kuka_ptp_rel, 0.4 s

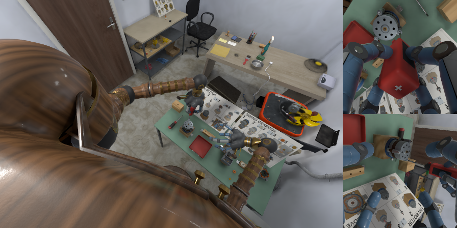R joints 15 -4 -6 104 53 -105 -44, 501 -87 297, -2 79 -62, 70 45 56, 116, tips 0 -68 179, 67 0 179, 0 67 179, -67 0 179. L joints 50 48 -94 105 49 -98 -47, 594 154 328, -1 0 -100, 18 98 0, 35, tips 0 27 179, 29 -1 179, 0 -27 179, -26 -1 178. Torso joints 731. Base. Camera 94 34 1137, 41 25 -88, 51 -86 0

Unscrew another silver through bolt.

R: PTP_REL {A1 0.00, A2 0.07, A3 -0.01, A4 -0.10, A5 0.01, A6 0.01, A7 0.01}
R: GRIP(116.3)
L: PTP_REL {A1 -0.11, A2 -0.17, A3 -0.16, A4 -0.42, A5 -0.22, A6 0.33, A7 -0.12}
L: GRIP(19.6)
